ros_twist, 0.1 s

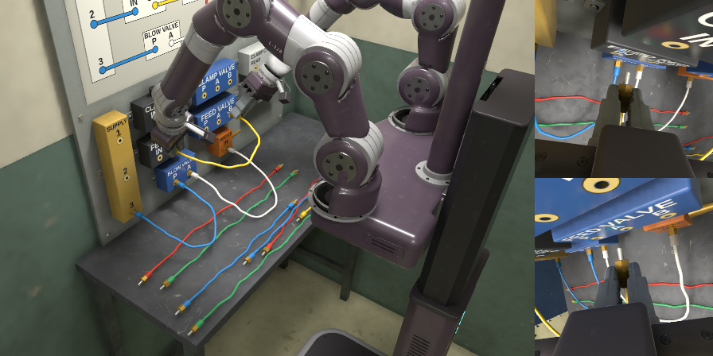R 515 -66 1058, 43 46 -78, 1 -86 -50, 13. L 519 185 1065, 40 -32 -86, 1 -94 35, 13. Base. Camera -219 857 1693, 45 -67 -59, -81 -58 3

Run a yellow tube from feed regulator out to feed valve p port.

right_twist: {linear: {x: -0.002, y: 0.062, z: -0.029}, angular: {x: 0.00, y: 0.00, z: 0.00}}
right_gripper: {position: 0.000}
left_twist: {linear: {x: -0.003, y: -0.062, z: -0.029}, angular: {x: 0.00, y: 0.00, z: 0.00}}
left_gripper: {position: 0.000}
cmd_vel: {linear: {x: 0.000, y: 0.000}, angular: {z: 0.00}}
